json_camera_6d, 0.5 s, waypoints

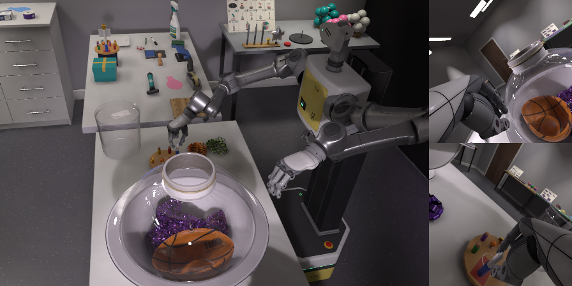R -176 5 1777, -9 82 56, -88 19 -43, 11, tips 16 32 134, 18 70 136, 7 48 70, -11 46 62. L 184 139 1142, -40 84 37, 74 5 67, 8, tips 17 -38 134, 25 -62 136, 7 -63 135, -12 -64 131. Base. Camera 1204, 5 -78 -62
{"right": {"position": [-0.176, 0.005, 1.777], "rotation": [0.463, 0.535, -0.707, -0.881, 0.192, -0.432], "gripper": 0.011, "thumb": [0.016, 0.032, 0.134], "index": [0.018, 0.070, 0.136], "middle": [0.007, 0.048, 0.070], "ring": [-0.011, 0.046, 0.062]}, "left": {"position": [0.184, 0.139, 1.142], "rotation": [-0.544, -0.539, 0.643, 0.739, 0.054, 0.671], "gripper": 0.008, "thumb": [0.017, -0.038, 0.134], "index": [0.025, -0.062, 0.136], "middle": [0.007, -0.063, 0.135], "ring": [-0.012, -0.064, 0.131]}, "base": [0.000, 0.000, 0.000]}

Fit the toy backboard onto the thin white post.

{"right": {"position": [-0.172, -0.030, 1.763], "rotation": [0.455, 0.537, -0.710, -0.885, 0.189, -0.425], "gripper": 0.018, "thumb": [0.014, 0.027, 0.134], "index": [0.016, 0.074, 0.136], "middle": [0.007, 0.048, 0.078], "ring": [-0.011, 0.044, 0.071]}, "left": {"position": [0.184, 0.139, 1.142], "rotation": [-0.544, -0.538, 0.644, 0.739, 0.055, 0.671], "gripper": 0.008, "thumb": [0.016, -0.038, 0.134], "index": [0.025, -0.063, 0.136], "middle": [0.007, -0.063, 0.135], "ring": [-0.012, -0.064, 0.131]}, "base": [0.000, 0.000, 0.000]}
